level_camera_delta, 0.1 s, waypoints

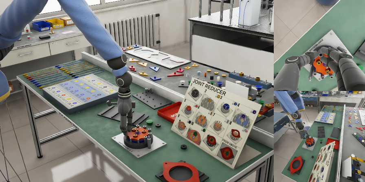R -100 813 1348, -4 100 0, 14 1 99, 5, tips 0 -15 176, 15 13 177, -15 13 178. Base. Camera 905, -2 41 91, 100 6 0

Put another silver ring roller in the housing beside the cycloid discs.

R500504500500500500498t500501500i500500500m500499500 B500500500
